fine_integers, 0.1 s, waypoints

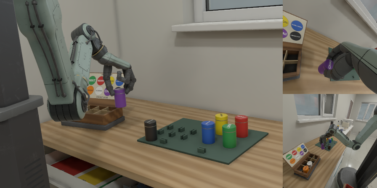R 604 102 978, 0 0 -100, 76 -65 0, 37, tips 19 26 149, 31 82 150, 9 81 150, -14 51 67. Base. Camera -542 -577 1274, 87 44 -23, 43 -90 -8
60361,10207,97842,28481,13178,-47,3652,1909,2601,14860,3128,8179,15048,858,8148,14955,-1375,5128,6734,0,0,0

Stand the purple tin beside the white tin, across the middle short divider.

62241,17787,97842,28499,13261,-86,2270,2106,4319,14486,2926,7118,14745,847,7516,14747,-1370,5047,6773,96,0,4
